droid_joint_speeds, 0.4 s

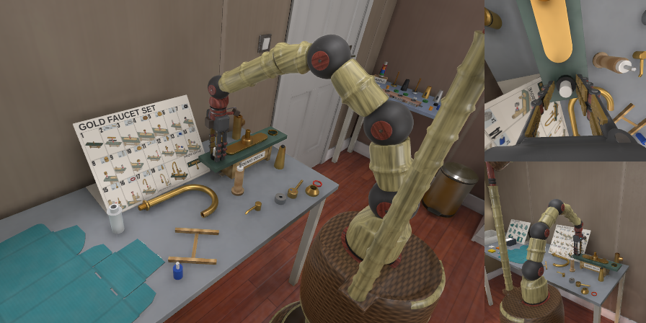R joints -10 24 25 76 0 56 -73, 676 118 133, 0 0 -100, -99 12 0, 48. Torso joints 115. Base. Camera -116 774 818, 57 -59 -57, -67 -74 9

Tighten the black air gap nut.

[0.00, 0.01, 0.00, -0.01, 0.00, 0.02, -0.61, 0.74, 0.000, 0.000, 0.000, 0.000]
